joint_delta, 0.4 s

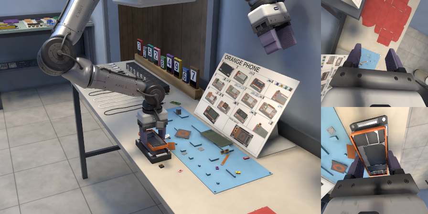R joints 15 48 -75 110 27 -69 84, 241 -223 57, 1 0 -100, -26 -96 0, 59. L joints 77 -3 -80 73 42 -86 -108, 624 -116 442, 56 0 -83, -1 -100 -1, 63. Torso joints 603. Base. Camera 1060 -900 645, -69 60 -41, 66 75 0

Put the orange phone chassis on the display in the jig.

R497491499477497515492498 B500500500
